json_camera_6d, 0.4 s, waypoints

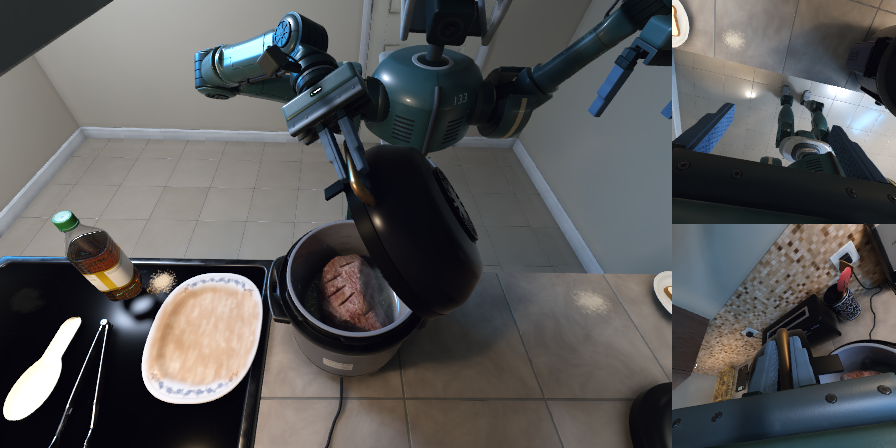R 20 -71 409, 34 91 -25, -84 41 35, 15. L 472 -182 506, -3 65 76, -100 -2 -3, 110. Camera 1684, 3 -65 -76
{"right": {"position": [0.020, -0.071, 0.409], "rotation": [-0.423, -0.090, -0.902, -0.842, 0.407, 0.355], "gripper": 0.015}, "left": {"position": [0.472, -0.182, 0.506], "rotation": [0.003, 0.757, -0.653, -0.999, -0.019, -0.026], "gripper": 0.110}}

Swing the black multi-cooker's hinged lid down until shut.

{"right": {"position": [-0.054, -0.027, 0.457], "rotation": [-0.556, -0.001, -0.831, -0.724, 0.492, 0.484], "gripper": 0.009}, "left": {"position": [0.472, -0.184, 0.507], "rotation": [0.003, 0.757, -0.654, -1.000, -0.018, -0.025], "gripper": 0.110}}
